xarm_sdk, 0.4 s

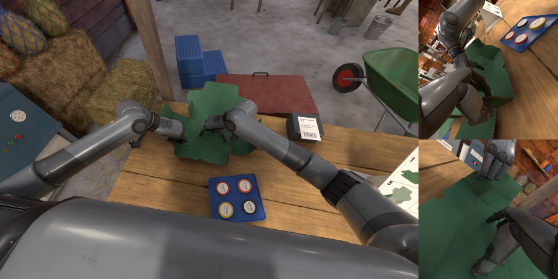R 505 55 15, 1 2 -100, 22 98 2, 69, tips 17 -13 121, 29 101 125, 6 44 75, -13 40 66. L 426 189 65, 11 -1 -99, -26 97 -4, 0, tips 16 -34 107, 24 -48 107, 6 -44 63, -13 -42 57. Base. Head 9 59. Camera 111 10 636, 51 8 -86, 15 -99 0
right.set_servo_cartesian([505.3, 54.6, 15.0, 178.8, 0.5, 167.5])
right.set_gripper_position(613)
right.move_thumb(17.0, -13.5, 120.8)
right.move_index(28.5, 100.9, 125.0)
right.move_middle(5.6, 43.7, 74.6)
right.move_ring(-13.1, 40.2, 66.2)
left.set_servo_cartesian([425.8, 188.8, 65.2, -177.8, 6.0, -164.8])
left.set_gripper_position(0)
left.move_thumb(15.7, -34.4, 107.1)
left.move_index(24.1, -48.1, 107.0)
left.move_middle(5.6, -44.3, 63.1)
left.move_ring(-13.5, -42.1, 56.6)
base.move(0.0, 0.0, 0.0)
head.move(8.8, 59.0)

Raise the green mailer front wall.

right.set_servo_cartesian([503.6, 51.8, -0.3, 179.0, -0.1, 168.0])
right.set_gripper_position(485)
right.move_thumb(17.8, -8.4, 121.5)
right.move_index(26.9, 90.1, 127.6)
right.move_middle(5.6, 43.8, 74.3)
right.move_ring(-13.4, 40.9, 65.6)
left.set_servo_cartesian([459.1, 188.5, 60.2, -182.5, -8.7, -164.7])
left.move_thumb(20.2, -52.3, 97.1)
left.move_index(23.1, -33.9, 96.0)
left.move_middle(5.6, -44.3, 63.0)
left.move_ring(-13.3, -41.4, 57.0)
